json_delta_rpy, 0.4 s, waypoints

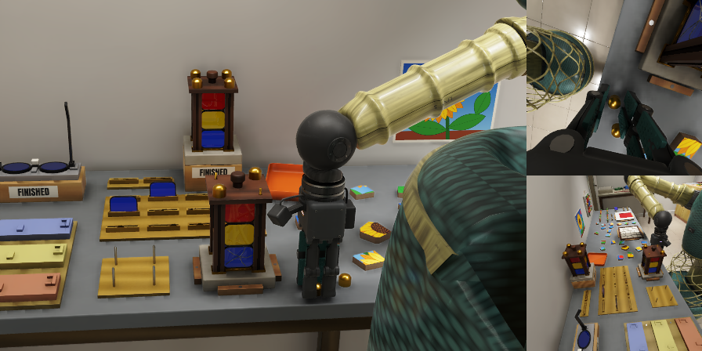R 477 112 824, -1 0 -100, 100 -1 -1, 28. Base. Camera -481 383 1426, 90 -17 -40, -17 -98 3

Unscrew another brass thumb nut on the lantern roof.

{"arm": {"position": {"x": 1.8, "y": 2.5, "z": 72.6}, "rotation": {"roll": -0.1, "pitch": -0.2, "yaw": -22.8}, "grip": 0.22}, "base": {"forward": 0.1, "left": 0.0, "turn_left": 0.0}}
